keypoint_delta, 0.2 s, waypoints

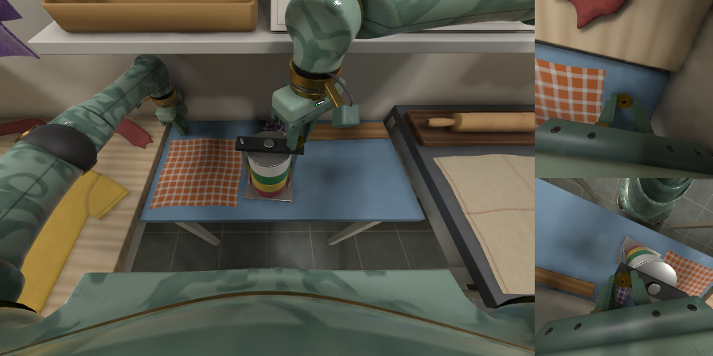R 64 287 249, 0 100 0, -82 0 -58, 24. L -309 489 474, 0 100 0, 0 0 100, 24. Base. Camera 504, 0 88 48, 100 0 0

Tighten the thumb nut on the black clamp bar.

R500501501481499484518499515 L500500500500501490500501510 B500500500
